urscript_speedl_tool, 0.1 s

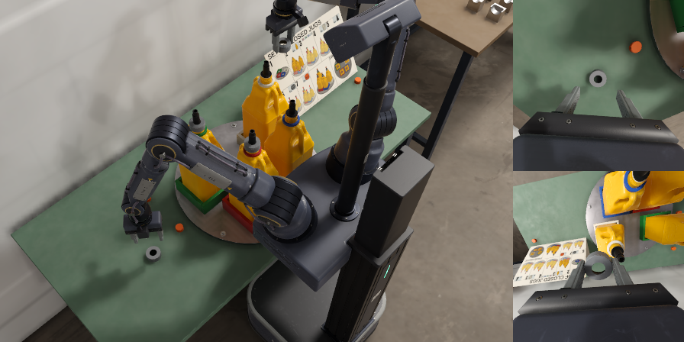R 80 1146 1312, 0 100 0, -76 0 -65, 49. L -348 1517 825, 1 100 0, 99 -1 11, 69. Base. Camera 1620, 0 81 58, 100 0 0

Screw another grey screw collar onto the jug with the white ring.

speedl(in_tool([-0.059, 0.139, -0.001, 0.01, 0.01, -0.67]), a=5) # right
rq_move(165) # right
speedl(in_tool([-0.002, -0.008, 0.046, 0.02, -0.01, -0.20]), a=5) # left
rq_move(96) # left
set_base([0.000, 0.000, 0.00])
